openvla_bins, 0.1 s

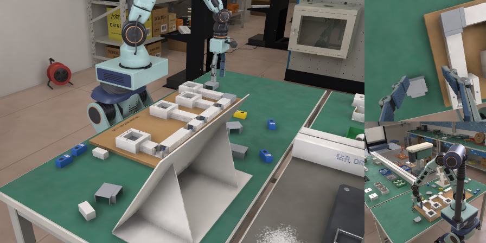R 173 -223 1625, -1 90 44, -52 37 -77, 83. Base. Camera 613, 2 -89 -45

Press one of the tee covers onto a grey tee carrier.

124 124 140 128 128 128 154 128 128 128
